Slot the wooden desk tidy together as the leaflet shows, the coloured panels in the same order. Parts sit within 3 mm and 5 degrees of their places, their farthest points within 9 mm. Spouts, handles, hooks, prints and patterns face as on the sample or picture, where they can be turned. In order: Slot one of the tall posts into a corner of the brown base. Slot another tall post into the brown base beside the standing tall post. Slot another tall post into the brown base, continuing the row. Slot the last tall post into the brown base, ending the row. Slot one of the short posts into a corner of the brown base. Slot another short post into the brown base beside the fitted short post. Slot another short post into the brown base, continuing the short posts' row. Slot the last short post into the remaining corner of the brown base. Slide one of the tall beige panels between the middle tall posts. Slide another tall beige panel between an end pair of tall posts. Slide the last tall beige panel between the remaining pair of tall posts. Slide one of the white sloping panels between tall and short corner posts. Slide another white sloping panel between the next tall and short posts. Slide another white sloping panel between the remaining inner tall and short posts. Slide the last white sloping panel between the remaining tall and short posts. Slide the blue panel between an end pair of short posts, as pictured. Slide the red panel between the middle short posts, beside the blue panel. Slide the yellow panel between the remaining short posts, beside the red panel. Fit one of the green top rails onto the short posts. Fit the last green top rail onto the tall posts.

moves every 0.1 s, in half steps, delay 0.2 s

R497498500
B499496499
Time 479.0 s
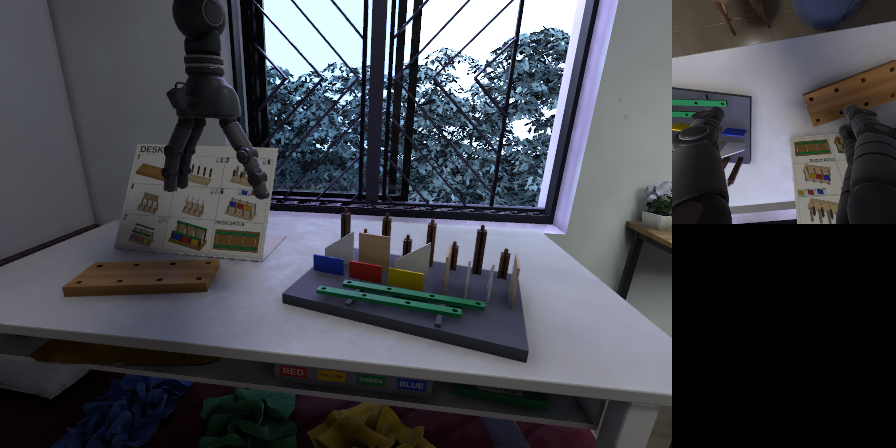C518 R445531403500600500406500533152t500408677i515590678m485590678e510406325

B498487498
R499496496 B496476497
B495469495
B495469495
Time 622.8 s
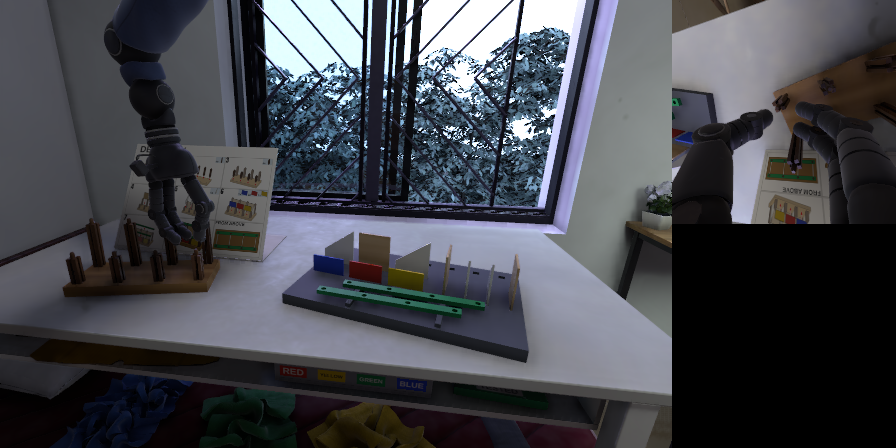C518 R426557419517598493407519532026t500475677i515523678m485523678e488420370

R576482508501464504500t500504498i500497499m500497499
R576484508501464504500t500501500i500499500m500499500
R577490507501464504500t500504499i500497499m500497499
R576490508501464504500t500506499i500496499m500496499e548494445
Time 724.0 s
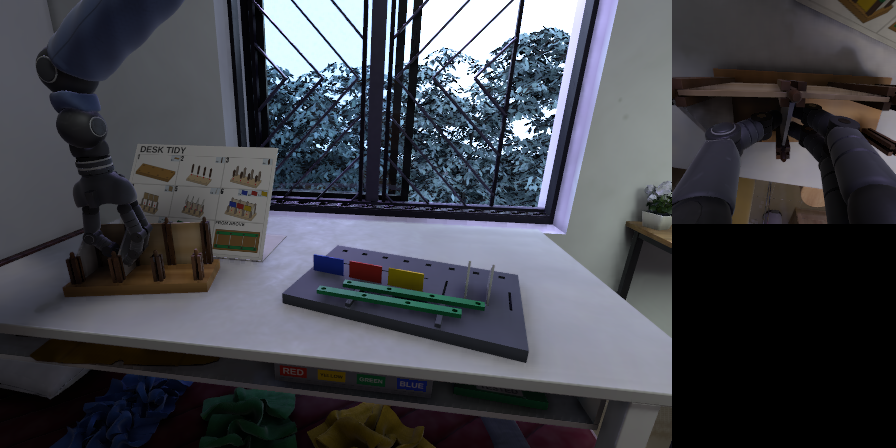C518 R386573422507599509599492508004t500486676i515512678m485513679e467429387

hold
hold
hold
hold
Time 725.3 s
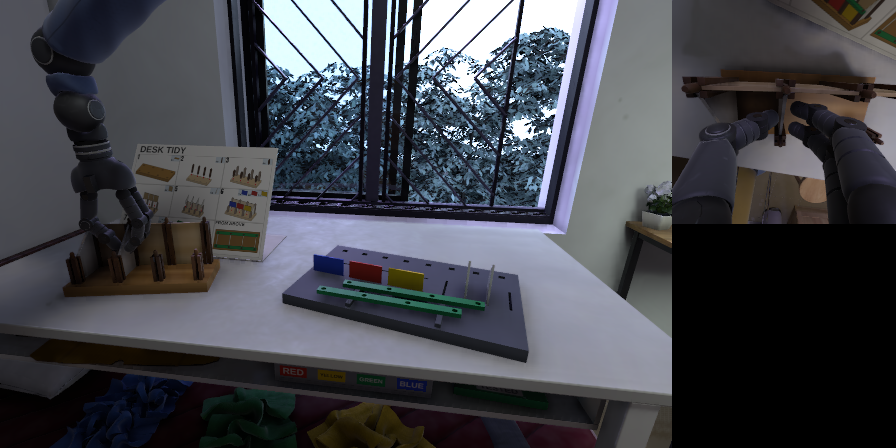C518 R389559422507599509599492508013t500482676i515517678m485517679e471419382

R589436489498508504500
R603462487498508504500
R609482488497508505500
R613494487497508505500e586506420
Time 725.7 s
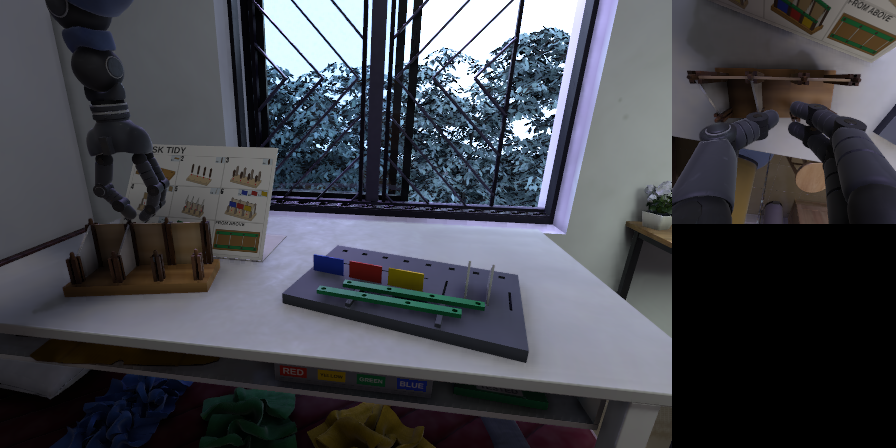C518 R407545420504600508600495503013t500482676i515517678m485517679e487410367

R613498487498508504500
R612500485500508503500
R613500484498508504500
R613500484498508504500e564512418
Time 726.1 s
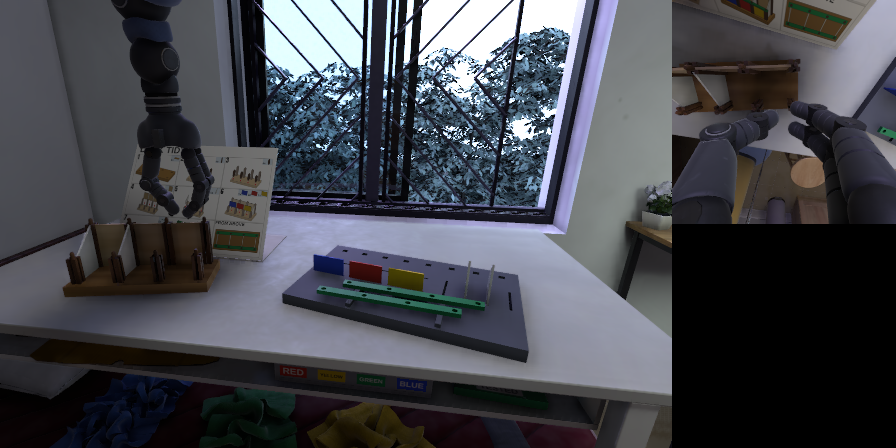C518 R431545417501600507600499498013t500482676i515517678m485517679e505412350

R613500487498508504500
R611500488500508503500
R613500487500510503500
R614500485498510504500e545516424
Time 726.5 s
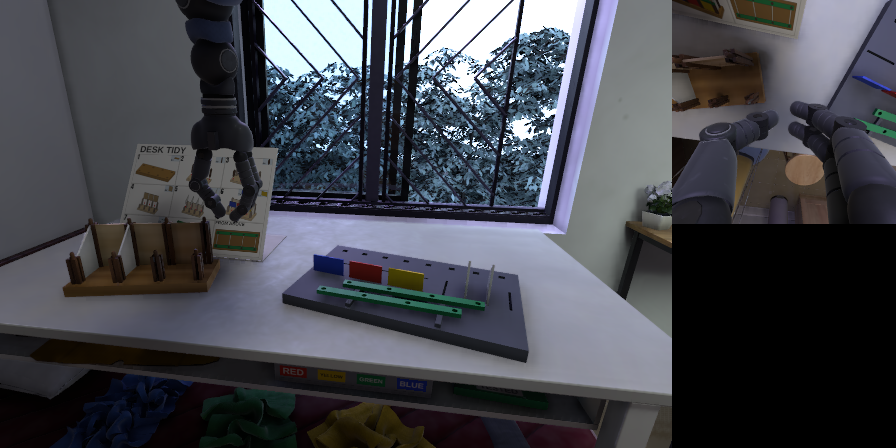C518 R452546415497600506600503493013t500482676i515517678m485517679e518415332

R613500484498508504500e543532428
R610500486500508503500e545548427
R613502484500508503500
R613502484500508503500
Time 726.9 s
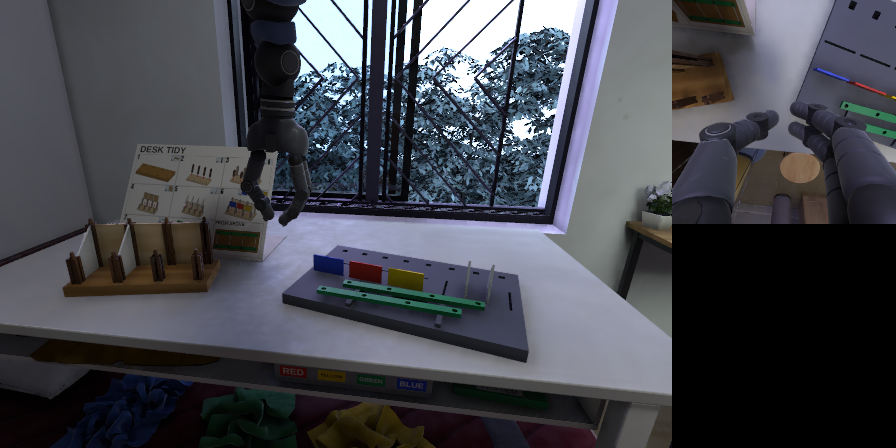C518 R476546412494600505599507486013t500482676i515517678m485517679e528421315

R612500485500508503500
R610500486498508504500e517514456
R612500485498510504500e512510465
R612500485500510503500e511512470
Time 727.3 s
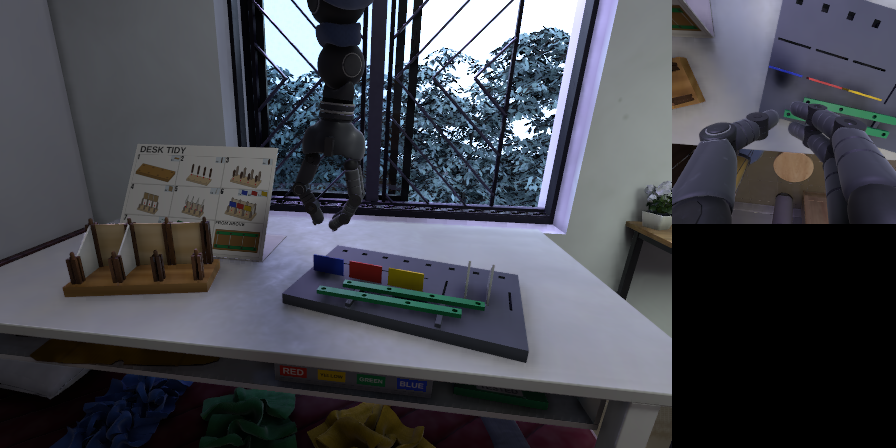C518 R503547409490599506597511480013t500482676i515517678m485517679e533425303

R612500485500508503500e510516472
R612498485500508503500e507514483
R614498485501508504500e505512488
R610500486501508504500e503512495
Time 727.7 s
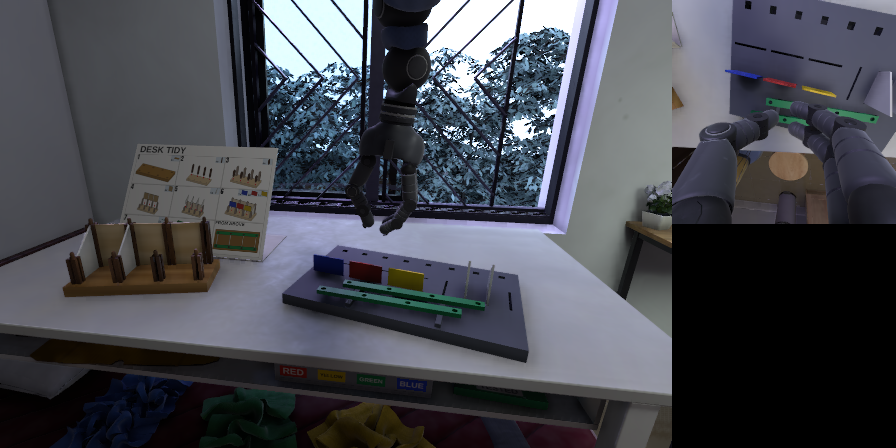C518 R528547406487599506595514473013t500482676i515517678m485517679e536427297

R613500484500508503500e501512504
R610504486500508503500e499514514
R610508486501510502500e498520523
R600518487501508502500e497524530
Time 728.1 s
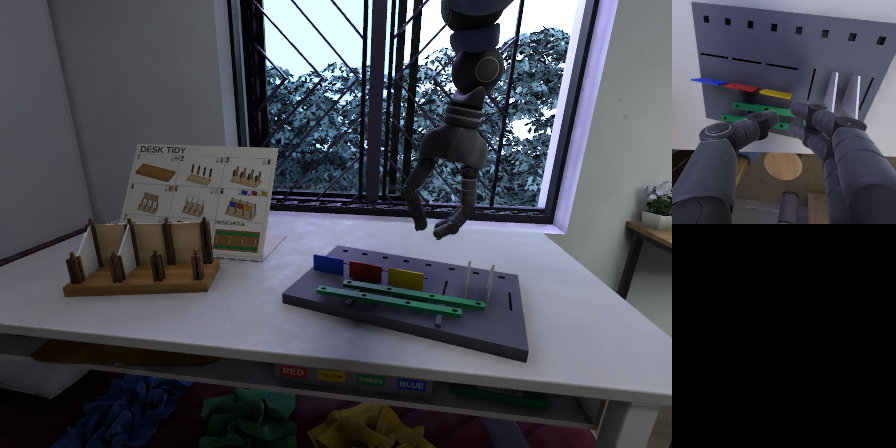C518 R549548404483598507593518469013t500482676i515517678m485517679e536429296

R585526487501506502500e495526536
R562534492500504500500
R539534493500504500500
R516530494
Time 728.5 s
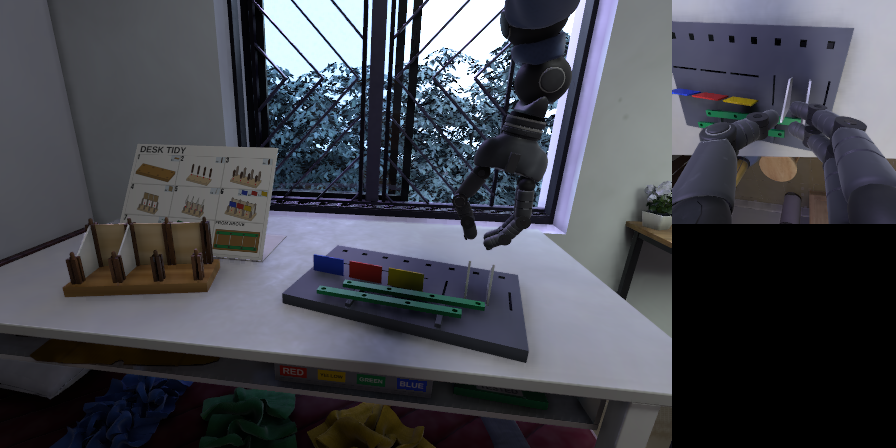C518 R570553402481598508591521464013t500482676i515517678m485517679e535433301

R505518496
R497506500
hold
hold
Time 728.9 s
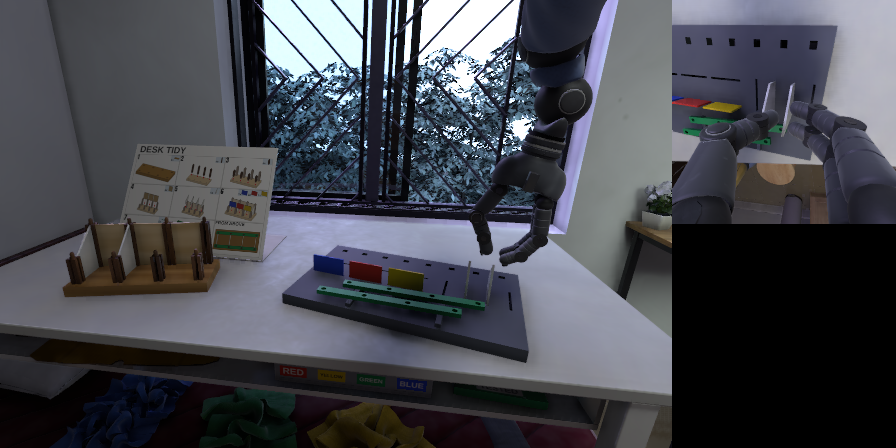C518 R574559401480598508590521463013t500482676i515517678m485517679e535436303

hold
R497504500500500497500
R496512501
R494526500
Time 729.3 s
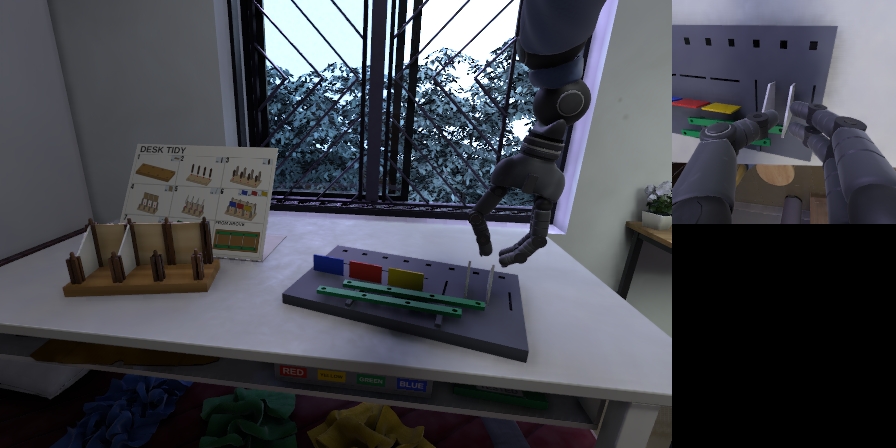C518 R573560402481598509591521463013t500482676i515517678m485517679e535436303

R496538498
R497542497
R497534500
R496524498502502499500
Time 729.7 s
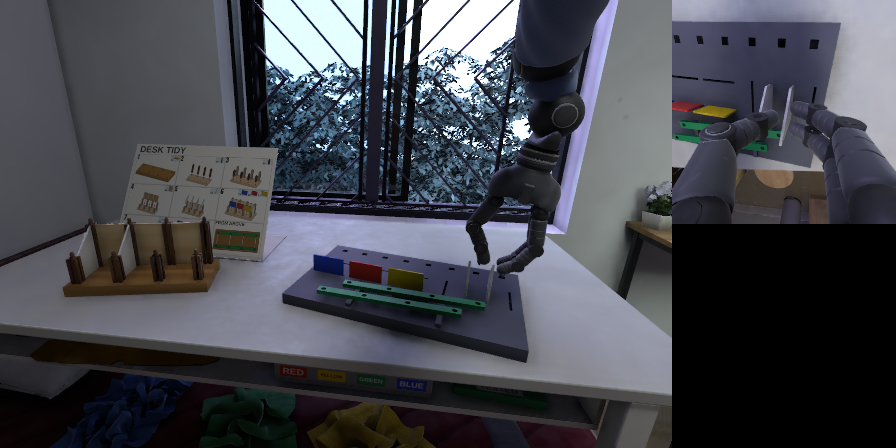C518 R573567402481598508591520463013t500482676i515517678m485517679e535440305

R496512498
hold
hold
Rt500504500i500495500m500495500
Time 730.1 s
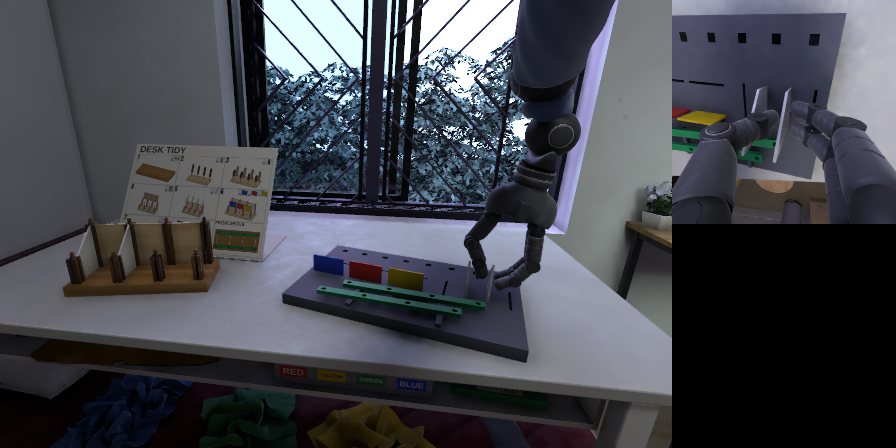C518 R573572402482598509590520462013t500482676i515517678m485517679e535442305

Rm500494500
Rt500505500i500495499m500494499
Rt500505500i500494499m500494499
Ri500495500m500494500
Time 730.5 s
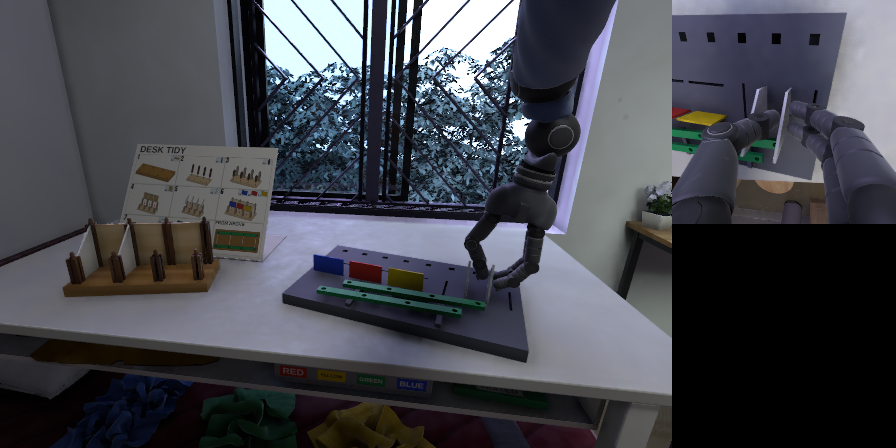C518 R573572402482598509590520462004t500486676i515513678m485512679e535442305

Rt500501500i500501500m500499500
Rt500503498i500499499m500498498
Rt500505497i500498498m500497497
Rm500496498
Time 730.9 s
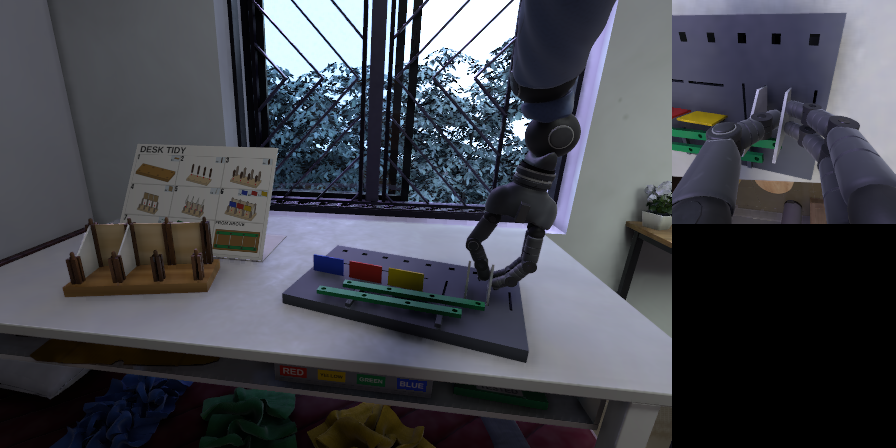C518 R573571402482598509590520462002t500486677i515512678m485511679e535442304

R496494498497500497500i500496499m500495499
R496492498498500494500t500505499
R494488500495500488500
R494486500495500486500i500497499
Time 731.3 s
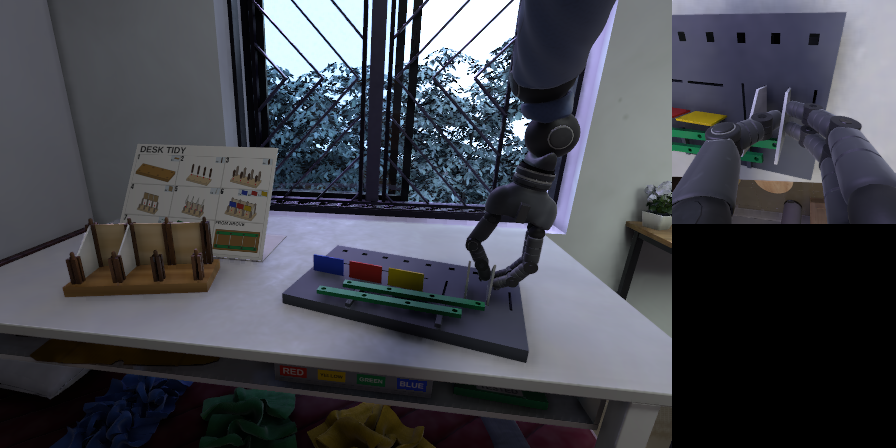C518 R573571402484598508591518462001t500487676i515511678m485511678e535442305

R493482501494500484500
R494484500493500482500
R494486500491500484500
R494484500493500485500e494502518
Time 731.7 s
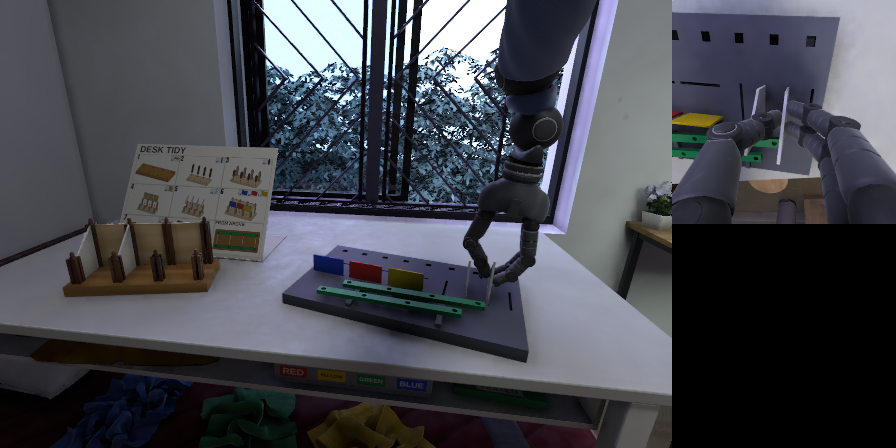C518 R573569402495600504592506462000t500488677i515511678m485511679e535438305

R497482500495500488500e498510510
R496478498496500493500e498506507
R496458498
R494436500499502498500
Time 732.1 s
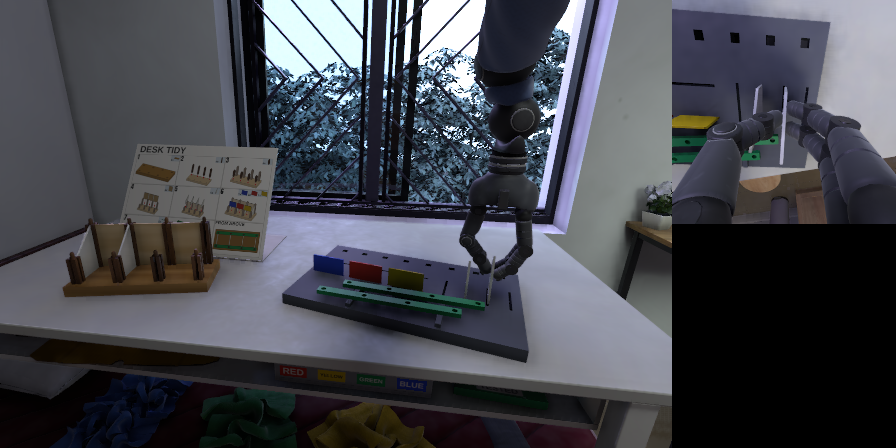C518 R573567402503600500592497462000t500488677i515511678m485511679e535437306

R487412501500506500500
R474396504500510500500
R453398507500518500500e493454498
R434410510498528501500e490454504
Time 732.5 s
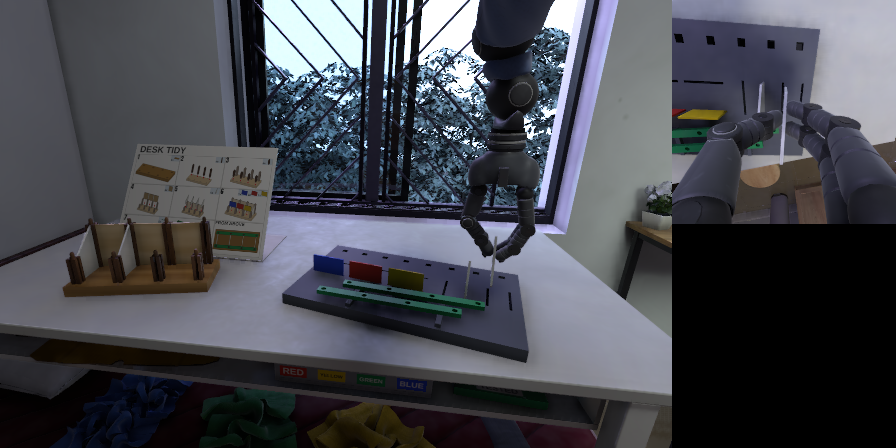C518 R570550402504600500591496458000t500488677i515511678m485511679e535430302

R420432511498536501500
R414454514498538501500
R413476512498538501500
R413486512498538501500
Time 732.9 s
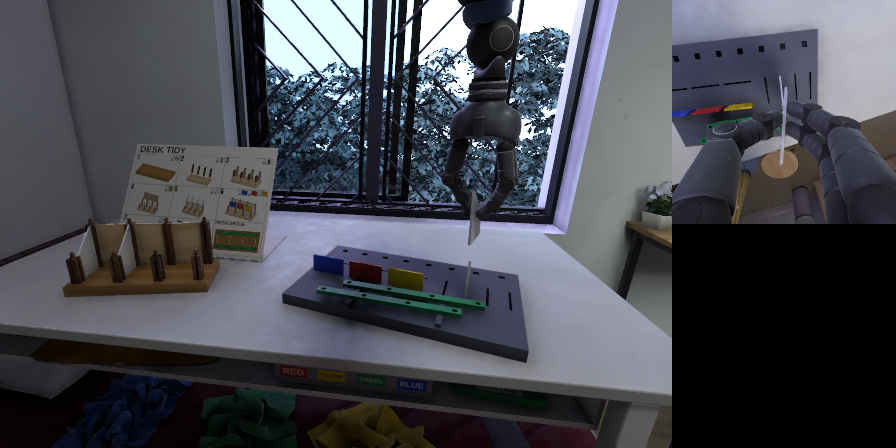C518 R557536404504600499580496441000t500488677i515511678m485511679e534423300

R413494510498540501500
R411496511498538501500
R413498510498538501500e494502521
R411496511500540500500e491492523
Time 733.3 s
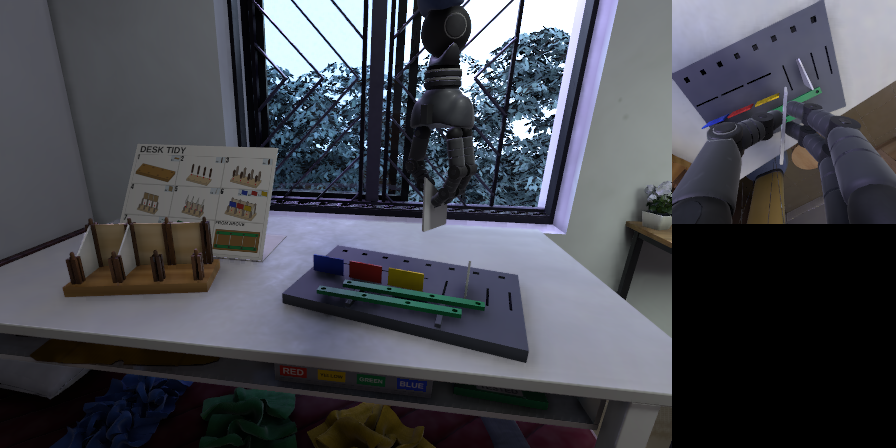C518 R540534406504600498560496420000t500488677i515511678m485511679e533423303

R413494512501540502500e490490525
R413496512501538502500e487484530
R414498511498538501500e484478533
R414496511498538501500e487486530
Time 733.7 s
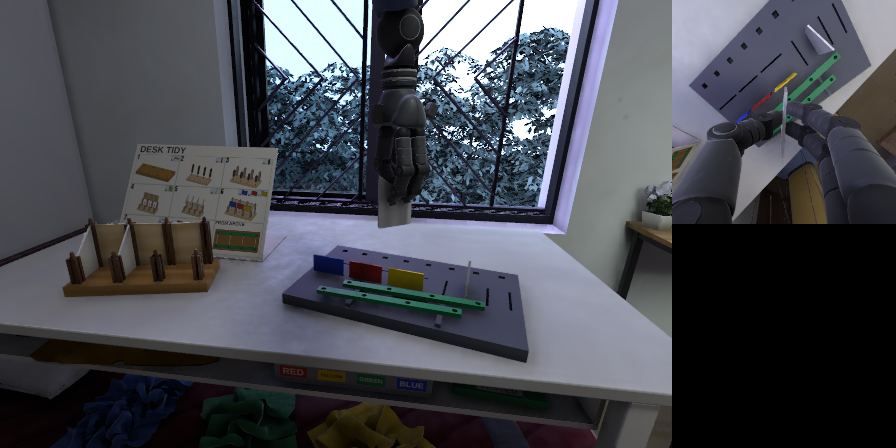C518 R519534409503600497532496405000t500488677i515511678m485511679e531420307

R411496511501538502500e488498532
R413496510501538502500
R413496510501540502500
R414496511498540501500e488506535
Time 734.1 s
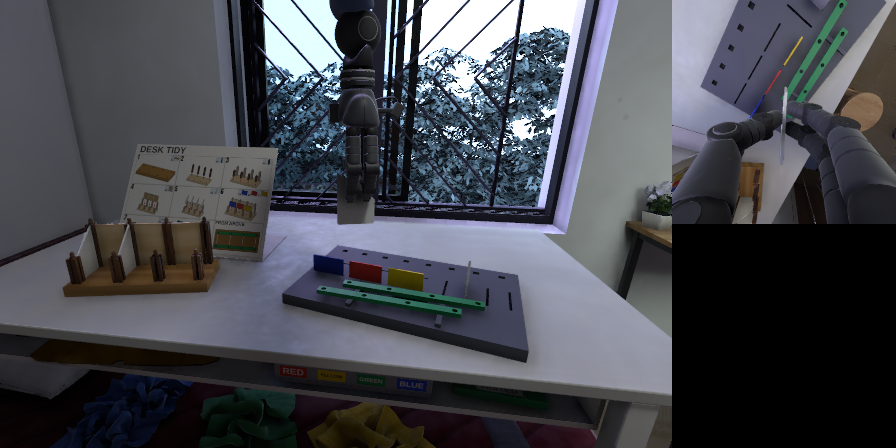C518 R504534411502600496508496400000t500488677i515511678m485511679e528417314

R413496512498538501500e479484540
R413496512500538500500e474476541
R411496511500538500500e477488541
R413496510501538502500e483502536
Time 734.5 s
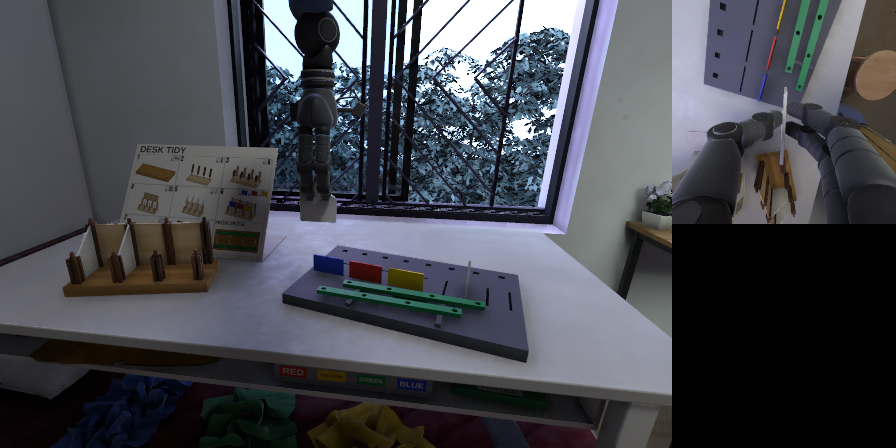C518 R484534414501600496476496403000t500488677i515511678m485511679e524414322

R414496511501540502500
R414498508500540503500
R414498511498538501500
R411496511500538500500e476504545
